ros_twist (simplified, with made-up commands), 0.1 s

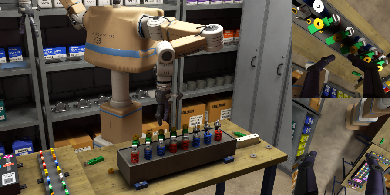R 312 -354 1334, 0 0 -100, 0 100 0, 126, tips 0 -74 146, 0 74 147. L 195 440 1023, 0 0 -100, 97 23 0, 32, tips 0 25 146, 0 -24 146. Base. Camera 1167 1137 1582, -73 -59 -35, -63 78 0

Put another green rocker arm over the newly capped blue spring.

right_twist: {linear: {x: 0.000, y: 0.000, z: 0.000}, angular: {x: 0.00, y: 0.00, z: 0.00}}
right_gripper: {position: 0.126}
right_thumb: {thumb_x: 0.000, thumb_y: 0.000, thumb_z: 0.000}
right_index: {index_x: 0.000, index_y: 0.000, index_z: 0.000}
left_twist: {linear: {x: 0.133, y: -0.174, z: -0.062}, angular: {x: -0.01, y: 0.01, z: 0.74}}
left_gripper: {position: 0.032}
left_thumb: {thumb_x: 0.000, thumb_y: 0.000, thumb_z: 0.000}
left_index: {index_x: 0.000, index_y: 0.000, index_z: 0.000}
cmd_vel: {linear: {x: 0.000, y: 0.000}, angular: {z: 0.00}}
